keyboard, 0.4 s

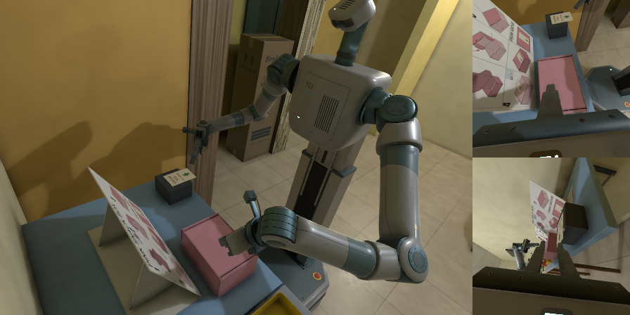R -103 687 1000, -8 6 -100, -4 100 6, 31. L 49 629 514, -38 80 46, 77 0 64, 0. Base. Camera 1595, 7 55 83, 99 -13 0

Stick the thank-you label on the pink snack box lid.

R> a1 f13 e3 l4 L> r2 s14 k1
